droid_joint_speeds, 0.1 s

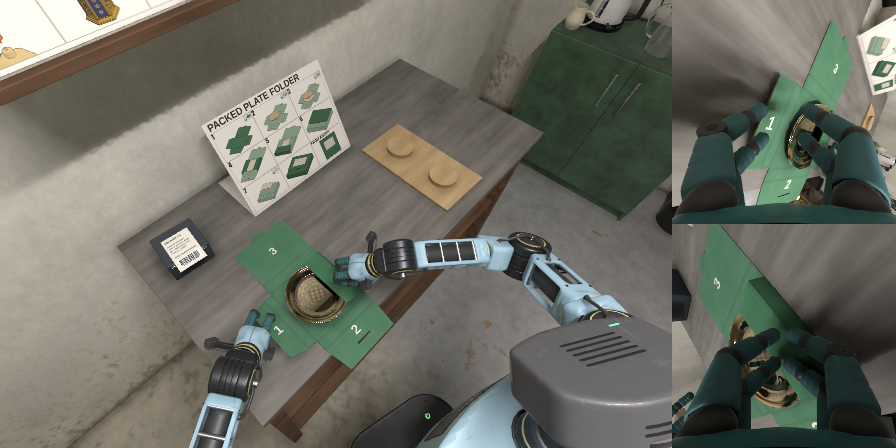R joints 57 28 -67 107 -135 72 16, 514 17 863, 45 38 -81, -42 -71 -57, 6, tips 18 -11 131, 19 11 131, -19 7 129, -19 -11 131. L joints 18 83 -26 127 -107 48 0, 479 254 894, 54 -36 -76, 54 -54 64, 36, tips 19 27 131, 19 -25 132, -19 -25 132, -19 25 132. Torso joints 628. Base. Camera 146 249 1745, 48 -28 -83, -51 -86 0

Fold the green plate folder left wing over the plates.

[0.00, 0.00, 0.00, 0.00, 0.00, 0.00, 0.00, 0.95, 0.000, 0.000, 0.000, 0.000, 0.000, 0.000, 0.000, 0.000, 0.000, 0.000, 0.000, 0.000, -0.21, 0.26, -0.13, -0.06, 0.15, -0.79, -0.18, 0.32, 0.000, 0.000, 0.000, 0.000, 0.000, 0.000, 0.000, 0.000, 0.000, 0.000, 0.000, 0.000, 0.000, 0.000, 0.000, 0.00]
